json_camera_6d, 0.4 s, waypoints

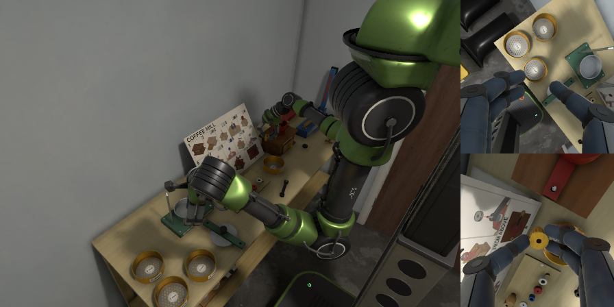R 185 -91 1419, -10 69 72, 98 18 -4, 17, tips 0 -17 144, 12 16 146, -12 17 147. L -110 163 775, -29 71 64, -15 -69 71, 30, tips 0 24 146, 12 -23 147, -12 -23 147. Base. Camera 1765, -1 -78 -62
{"right": {"position": [0.185, -0.091, 1.419], "rotation": [0.160, -0.703, 0.693, 0.982, 0.183, -0.041], "gripper": 0.017, "thumb": [0.000, -0.017, 0.144], "index": [0.012, 0.016, 0.146], "middle": [-0.012, 0.017, 0.147]}, "left": {"position": [-0.110, 0.163, 0.775], "rotation": [-0.946, -0.103, -0.307, -0.153, -0.693, 0.705], "gripper": 0.030, "thumb": [0.000, 0.024, 0.146], "index": [0.012, -0.023, 0.147], "middle": [-0.012, -0.023, 0.147]}, "base": [0.000, 0.000, 0.000]}

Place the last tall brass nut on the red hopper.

{"right": {"position": [0.213, -0.142, 1.447], "rotation": [0.208, -0.616, 0.760, 0.977, 0.097, -0.189], "gripper": 0.002, "thumb": [0.000, -0.008, 0.141], "index": [0.012, 0.010, 0.144], "middle": [-0.012, 0.009, 0.144]}, "left": {"position": [-0.110, 0.162, 0.775], "rotation": [-0.946, -0.103, -0.306, -0.153, -0.692, 0.705], "gripper": 0.030, "thumb": [0.000, 0.025, 0.146], "index": [0.012, -0.023, 0.146], "middle": [-0.012, -0.023, 0.147]}, "base": [0.000, 0.000, 0.000]}
